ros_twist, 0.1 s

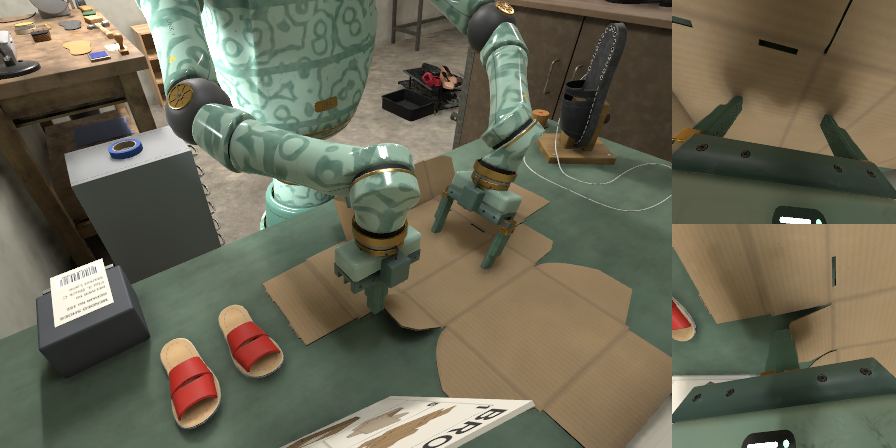R 583 -198 50, 0 -2 -100, -1 100 -2, 0. L 544 32 17, 0 -34 -94, 100 0 0, 110. Base. Camera 873 -436 502, -66 41 -63, 55 83 -5

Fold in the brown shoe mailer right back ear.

right_twist: {linear: {x: -0.002, y: 0.105, z: 0.077}, angular: {x: -0.01, y: -0.20, z: -0.02}}
right_gripper: {position: 0.000}
left_twist: {linear: {x: 0.000, y: 0.000, z: 0.000}, angular: {x: 0.00, y: 0.00, z: 0.00}}
left_gripper: {position: 0.110}
cmd_vel: {linear: {x: 0.000, y: 0.000}, angular: {z: 0.00}}
